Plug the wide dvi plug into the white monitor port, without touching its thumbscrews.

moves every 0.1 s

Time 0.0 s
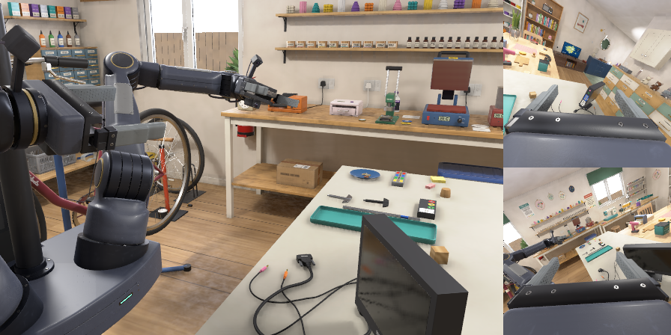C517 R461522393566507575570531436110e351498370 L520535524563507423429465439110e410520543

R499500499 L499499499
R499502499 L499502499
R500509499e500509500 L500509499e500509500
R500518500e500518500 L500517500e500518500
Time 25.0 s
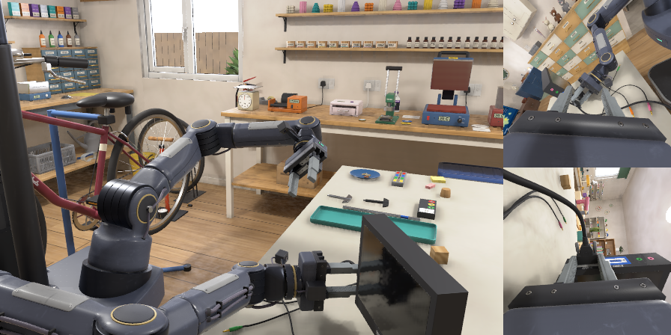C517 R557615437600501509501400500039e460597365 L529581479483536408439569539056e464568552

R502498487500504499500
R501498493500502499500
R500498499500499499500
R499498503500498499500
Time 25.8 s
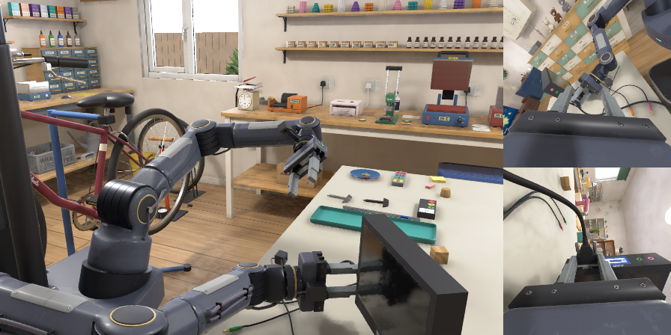C517 R557615437600501510501400500039e460596365 L529581478483536408439569539056e464568552

hold
R499498502
R499498500500499499523 L499499499
R500498499
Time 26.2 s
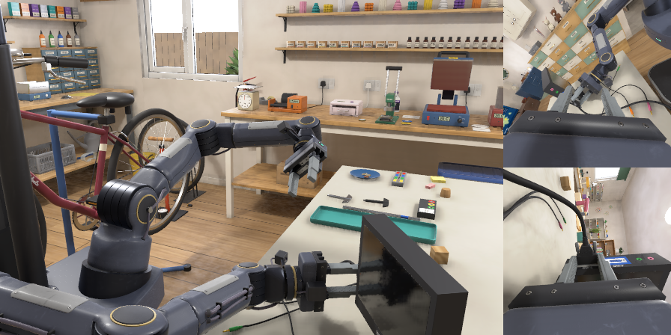C517 R557615437600501510501400500039e460596365 L529581479483536408439569539056e464568552

R500498499 L499499498
hold
hold
hold
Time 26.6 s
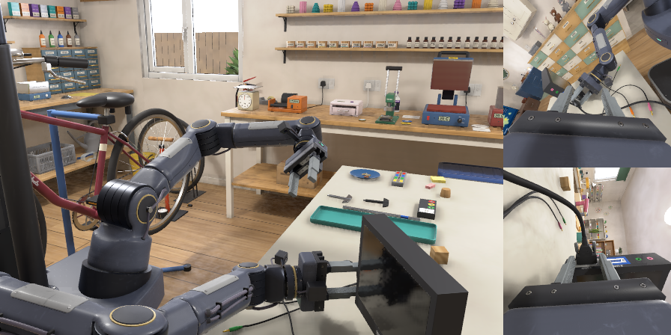C517 R557614437599501510501400500053e460596365 L529581478483536408439569539056e464568552

L498499500
hold
R496500499
R485500498 L499499499
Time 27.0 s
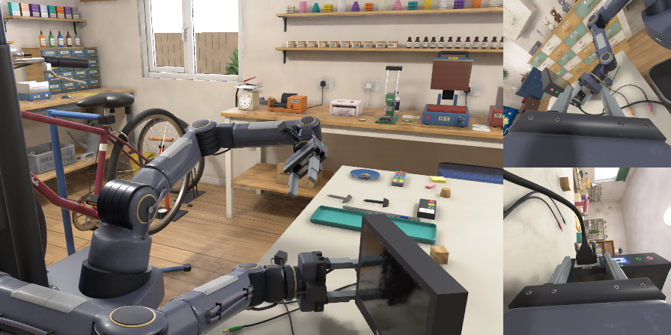C517 R557615437599500510500400500062e460596365 L529581478483536408439569539056e464568552

R472498496e494502484
R461495495
R458492495
R466491497
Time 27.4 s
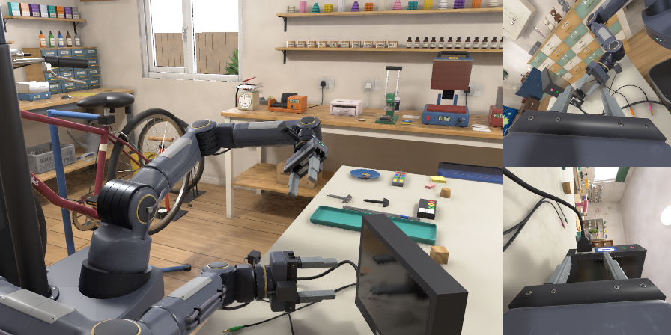C517 R541613435599501511500400500062e457596357 L529581478483536408439569539056e464568552

R476491498
R487493499
hold
hold
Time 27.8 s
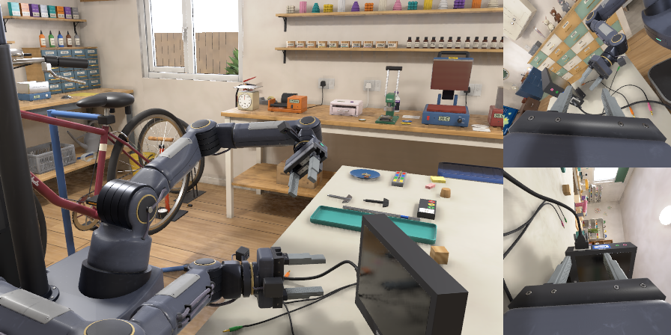C517 R536611434599501510501400500062e456594355 L529581478483536408439569539056e464568552

hold
hold
hold
hold
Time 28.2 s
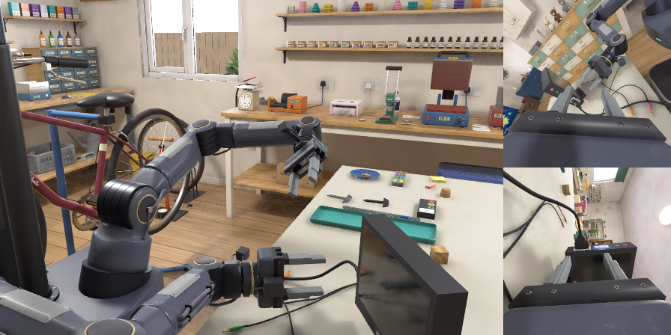C517 R536611434599500510500400500062e456594355 L529581478483536408439569539056e464568552

hold
hold
